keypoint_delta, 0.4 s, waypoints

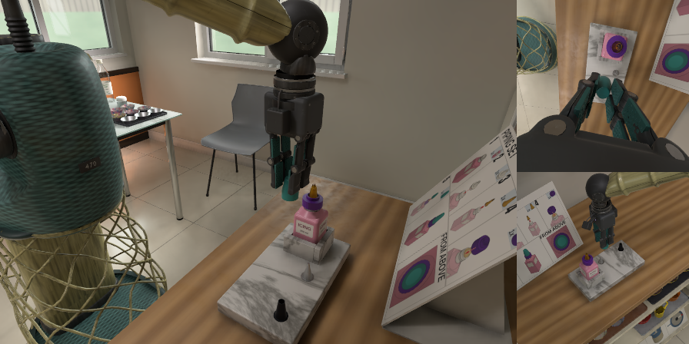R 56 262 491, 1 100 0, 76 -1 -65, 23. Camera 488, 0 46 89, 100 0 0

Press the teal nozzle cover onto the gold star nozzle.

R547489546504500497496500504
